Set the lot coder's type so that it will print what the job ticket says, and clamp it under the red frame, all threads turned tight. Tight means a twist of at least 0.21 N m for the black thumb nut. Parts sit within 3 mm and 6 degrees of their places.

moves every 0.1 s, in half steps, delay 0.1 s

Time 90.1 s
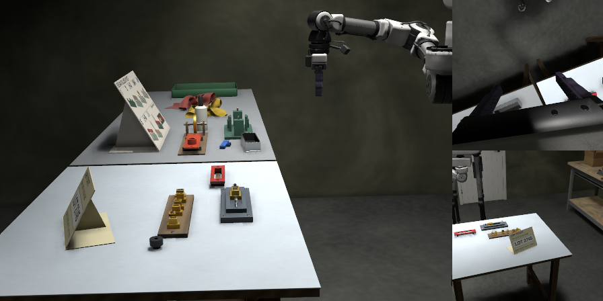C514 R571572704500600499482499402110e657530725

hold
B503502503
B509506511
B519513521
B529520532
B537527542
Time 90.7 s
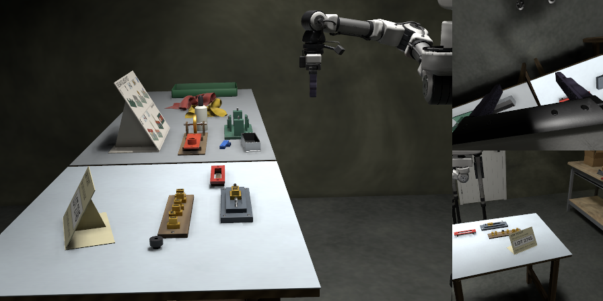C514 R560572693500600499487499401110e644530719

B543532550
B549537556
B553540561
B554541563
B554541564
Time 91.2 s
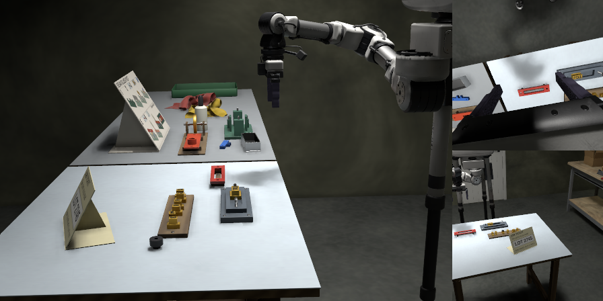C514 R522572645501600499508499400110e599530687

B553540562
B550538559
B545534553
B539529546
B532523537
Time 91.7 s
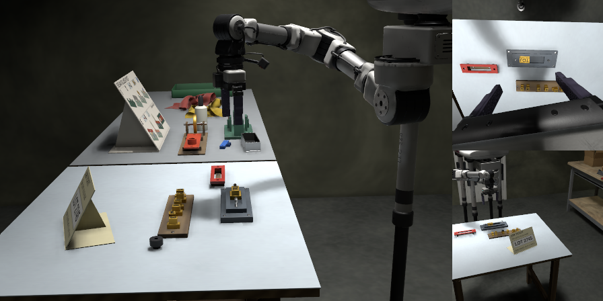C514 R495572590501600500528500404110e562530648

B524517527
B514510516
hold
hold
hold
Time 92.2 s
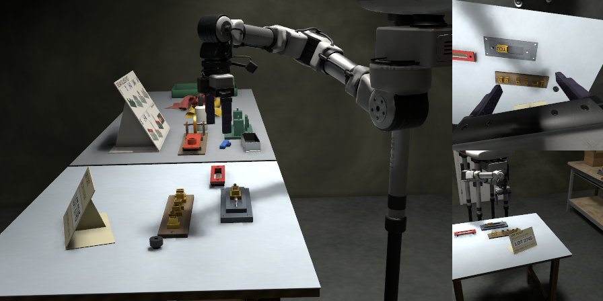C514 R490572575501600500533499406110e554530636

hold
hold
hold
hold
R492492493500510500460
R481480481500524500460
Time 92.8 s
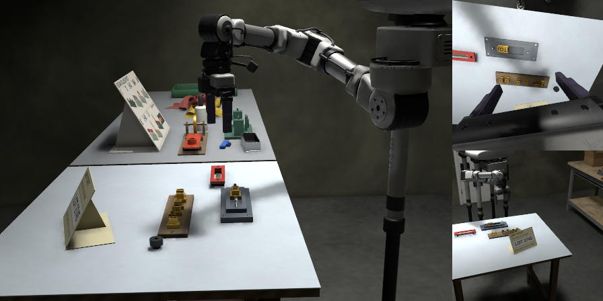C514 R490572575501600500533499405110e554530636

R459456461500554500460
R439440441500582500500
R426434426500600503460e430448425
R420440422500608503460e424466420
R419462423498610501465e420488418
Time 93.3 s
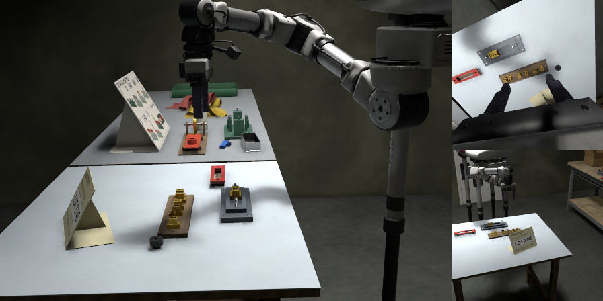C514 R476559561501600500469500405070e539518619

R418482422498610501500e426496416
R418496422498610501500e426508413
R420498422500610503500e431504406
R423502425500606503500e445498404
R428502432500596503500
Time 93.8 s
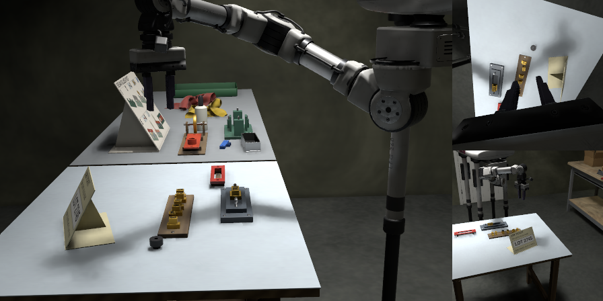C514 R455555541501600500403501475035e521518595

R447502452500568503500
R470502472500540503500
R488502491498518501500
R496500498
hold
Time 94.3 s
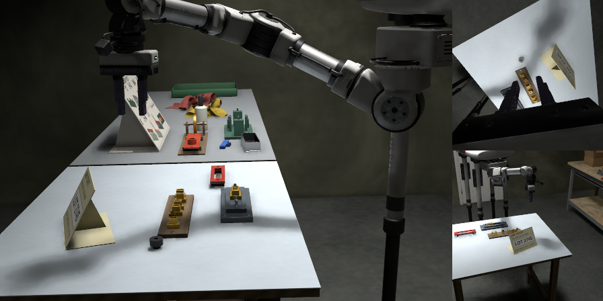C514 R446555532500600500402500519035e516518585

hold
hold
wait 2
R502510506500490500491
R507522512502474499500
R514548529503444500500
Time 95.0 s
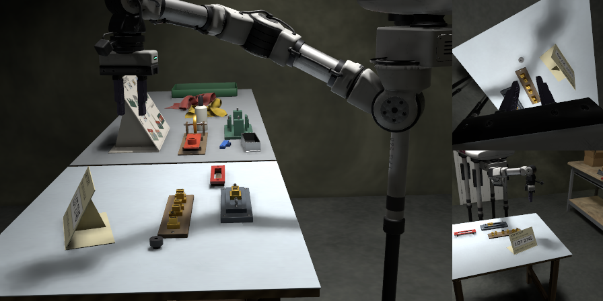C514 R446557533500600500401500514035e516519587

R522570543501416502500
R526586555500400500500
R528590559502394499500
R528592559502392499500
R529592556502390499500
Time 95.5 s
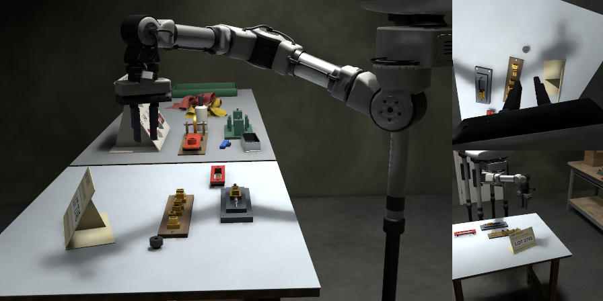C514 R452577545499600500422500438026e520531606

R529592556502390499500
R529592556502394499500
R524592549502408499500
R518592539502428499500
R511588522502458499500
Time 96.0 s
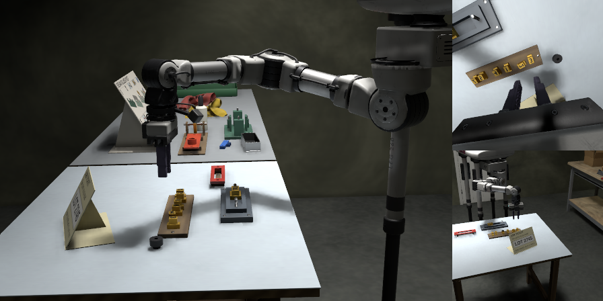C514 R459601559500600500501500400026e527547620

R504580509500482500500
R501558502
R500534500
R500512500
hold
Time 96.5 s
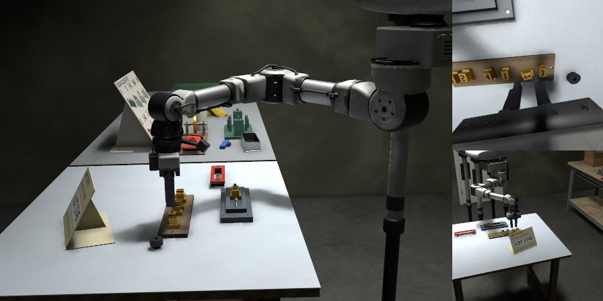C514 R460616561500600500515500401026e527553621

hold
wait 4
R500502500500498500500
R500508500502496499500
R500516500
R500524500
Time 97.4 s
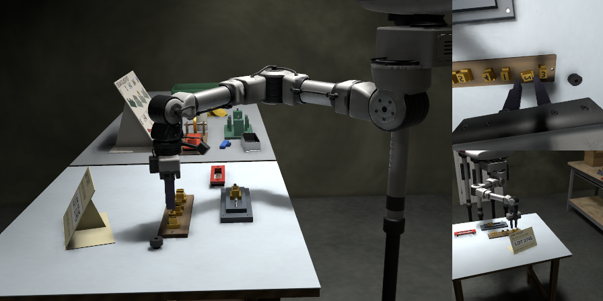C514 R460618561500600500516500401026e527554621

R500528500
R500526500
R500518500
R498510501
R500504500
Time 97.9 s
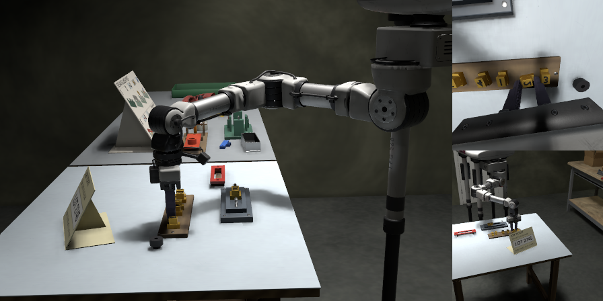C514 R460623561500600500516500401026e527556621

R500502500
R500500500498500501474
hold
R500500500500500500500
hold
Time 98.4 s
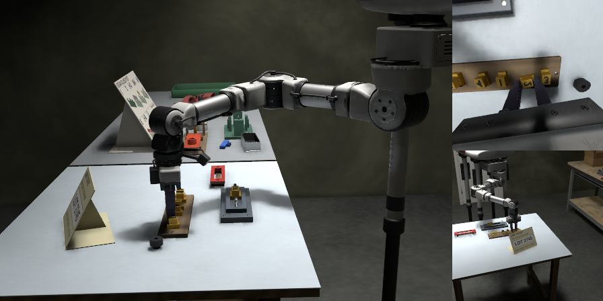C514 R460623561500600500516500401025e527557621

hold
hold
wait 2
R500490500
R500480500
R501460502500504500500
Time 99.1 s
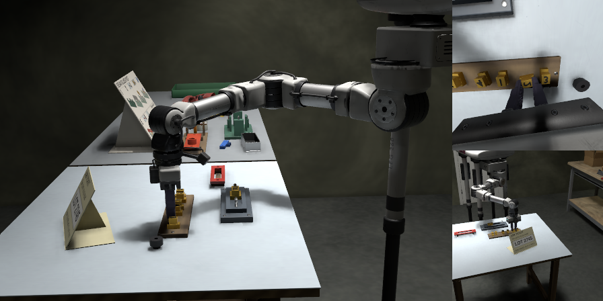C514 R460622561500600500516500401019e527556621

R504446502500512500500
R512452509500536500500
R518470514500564500500
R527486520499590498500
R529494523497604500500
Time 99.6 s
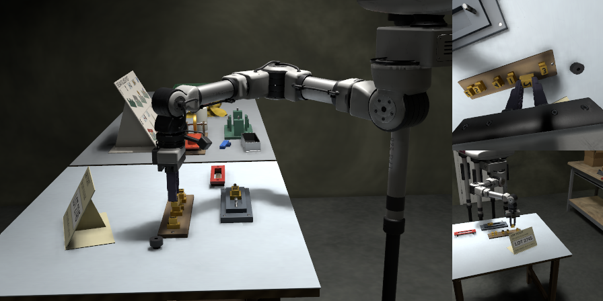C514 R464612564500600500473500404019e530550624

R532500524498612501500
R532500524500614500500
R532500526500612500500
R532500526498612501500
R533500525498614501500
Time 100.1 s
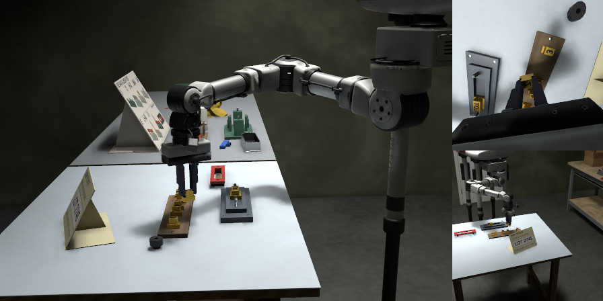C514 R472612570500600500404500472019e539546631

R532500524497614500500
R531500525499612498500
R531500525499612498500
R532500524500614500500
R532500526500614500500
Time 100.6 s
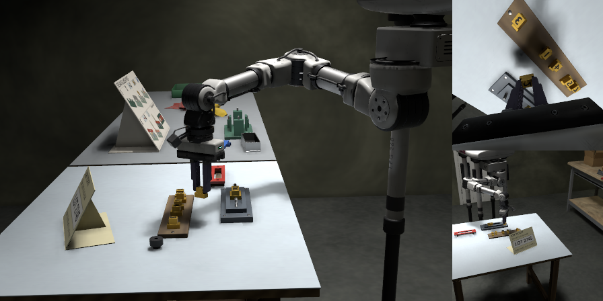C514 R480612576500600500427500568019e547542636

R532500526500612500500e539484519
R533500525498612501500e540486518
R532498524500614500500e539482516
R531498525500614500500
R531500525500614500500
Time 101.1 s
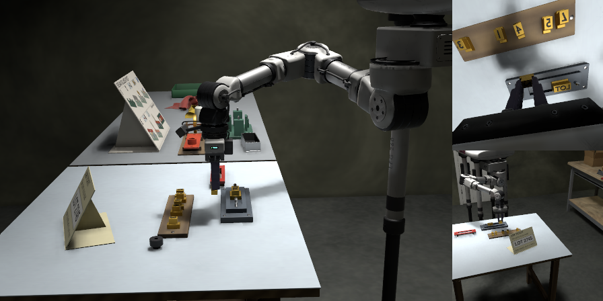C514 R489612583500600500520500598019e557537640

R532500526500614500500
R532500524498612501500
R532500524498612501500
R532502524500608500500
R528506521500596500500
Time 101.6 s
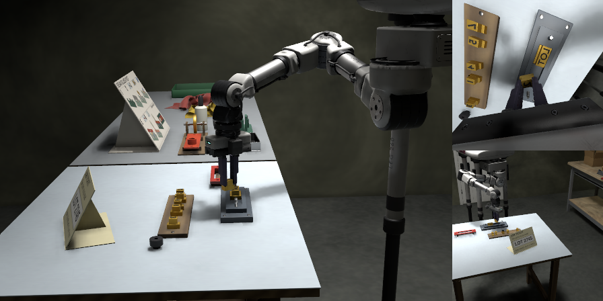C514 R497612590500600500594500535019e567530641

R518518514500568500500
R509528508499538498500
R502526503500516500500
R501518502e499516506
R502508499e501512504
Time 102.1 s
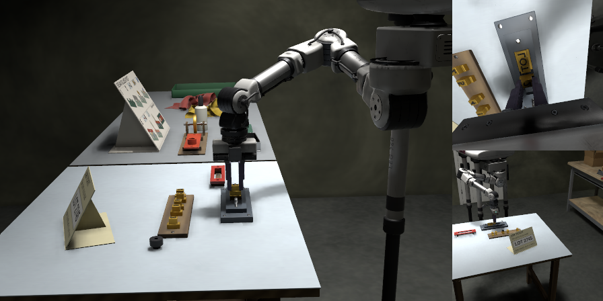C514 R500618592500600500600500501019e569531642

Re501504502
hold
hold
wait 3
R499500506
R498502511
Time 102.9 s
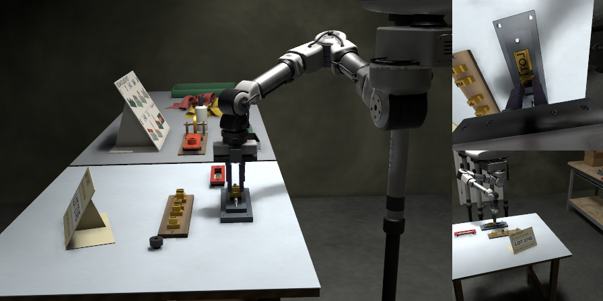C514 R500618592500600500600500501019e569531642

R500502510
R501502504500502500500
R500504500
R500508500
R500512500
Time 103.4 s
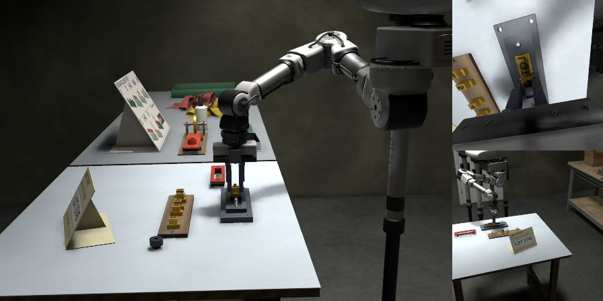C514 R500619593500600500600500500019e570532643

R501512502
R500512503
R500510503
hold
hold
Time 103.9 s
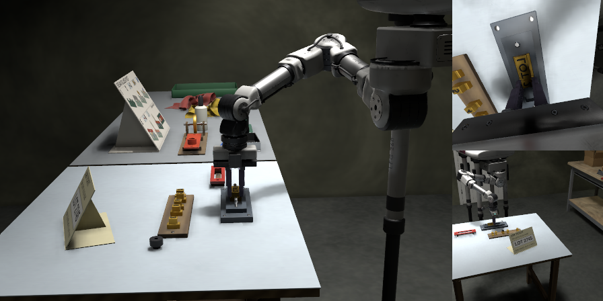C514 R500622593500600500600500500019e569533643

hold
R501500502500500500516
hold
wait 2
R500500503
hold
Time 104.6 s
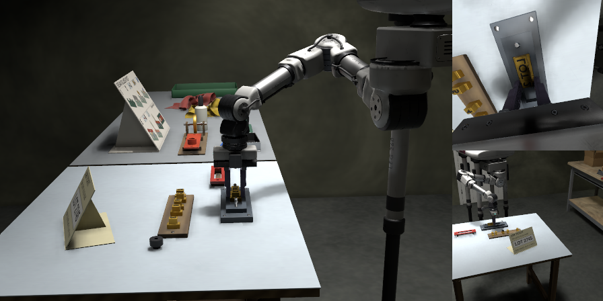C514 R500622594500600500600500500035e569534643

hold
hold
R502492499
R500480500500498500500
R496466501500492500500
R490462503500478500500
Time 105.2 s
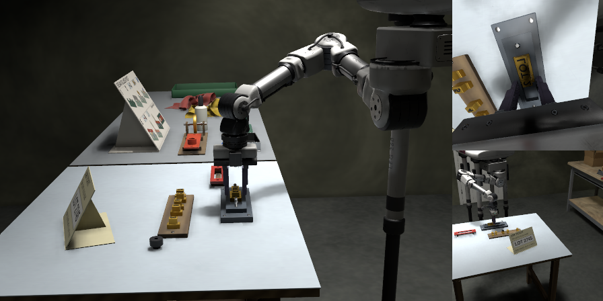C514 R500619594500600500600500502035e570532643

R479472505500450500500
R468488511502422499500
R459498512502402499500
R453500514502394499500
R453498514500390500500
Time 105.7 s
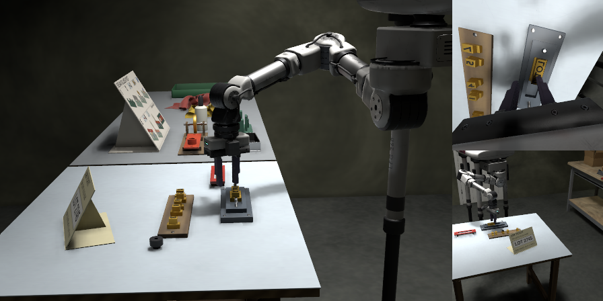C514 R492615596500600500581500559035e566535642

R453500514500390500500
R455500516501390502500
R455500516501390502500
R455500513501388502500
R455500513502388499500
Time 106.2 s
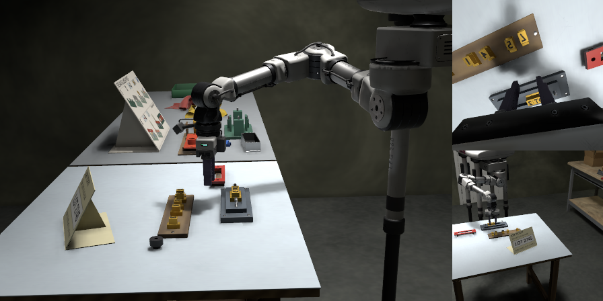C514 R480615600500600500494500600035e558541641

R453500514502390499500
R453500514500390500500
R455500513501390502500
R456500515501392502500
R461506514500402500500
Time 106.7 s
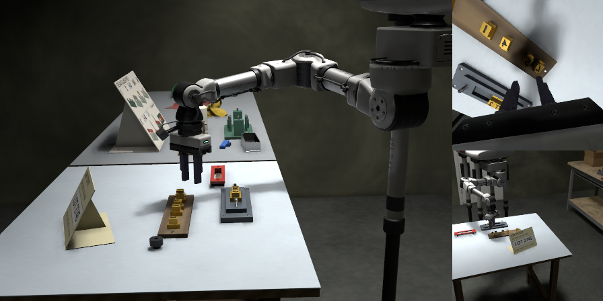C514 R468615603500600499413500549035e550546638

R467512512500418500500
R479516505501448502500
R491514502501476502500
R498508501
hold
